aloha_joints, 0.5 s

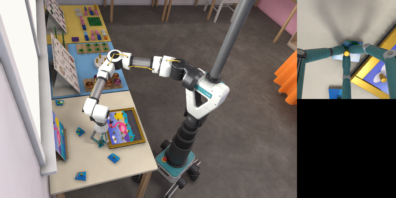R joints 84 61 -99 91 -95 73 56, 524 -325 21, 0 0 -100, -91 42 0, 8, tips 0 -10 199, 9 6 199, -9 5 200. Torso joints 330. Base. Camera 1061 311 1328, -58 -39 -72, -67 72 16
[1.470, 1.068, -1.730, 1.587, -1.660, 1.277, 0.969, 0.05, 0.000, -0.010, 0.199, 0.009, 0.006, 0.199, -0.009, 0.005, 0.200, 0.330, 0.000, 0.000, 0.000]

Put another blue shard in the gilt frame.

[1.527, 1.079, -1.757, 1.616, -1.637, 1.300, 0.984, 0.00, 0.000, -0.002, 0.196, -0.001, 0.000, 0.195, 0.002, -0.001, 0.195, 0.330, 0.000, 0.000, 0.000]
